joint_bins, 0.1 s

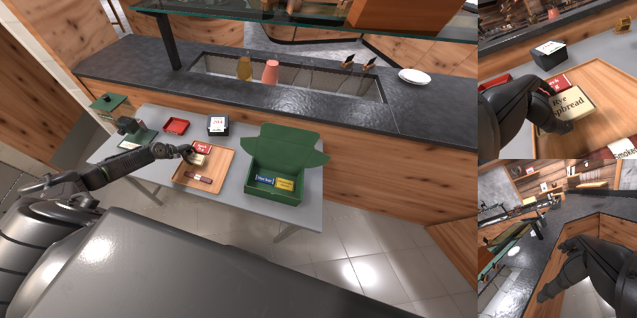R joints 10 135 16 118 -96 71 -28, 479 -374 1445, 82 8 -57, 3 -99 -10, 81, tips 13 -10 103, 18 89 104, 3 90 105, -11 90 102, -24 88 86. L joints 12 61 -39 80 92 -23 -3, 484 374 843, 3 -40 -91, -100 -5 -1, 36, tips 13 -5 104, 12 -71 105, 6 -37 53, -8 -34 48, -18 -34 44. Torso joints 844. Base. Head 17 56. Camera 121 22 1502, 53 17 -83, 30 -95 0

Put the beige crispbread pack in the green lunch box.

128 128 128 128 128 128 128 255 128 128 128 128 128 128 128 128 128 128 128 128 128 128 128 128 126 130 142 96 120 162 67 128 128 128 128 128 128 128 128 128 128 128 128 128 128 128 128 128 128 128 128 128
